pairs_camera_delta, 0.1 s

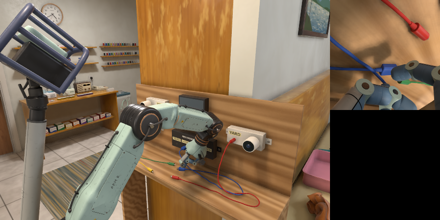R 100 260 997, -36 82 45, -85 -48 20, 26, tips 0 28 101, 15 9 133, -15 9 132. Base. Camera 1393, -3 -96 -27

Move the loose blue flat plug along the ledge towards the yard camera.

position x=+6 y=+16 z=+17 rotation rx=+1.0 ry=+2.0 rz=-4.4 grip=-1 thumb thumb_x=+0 thumb_y=+0 thumb_z=+0 index index_x=+0 index_y=+0 index_z=+0 middle middle_x=+0 middle_y=+0 middle_z=+0
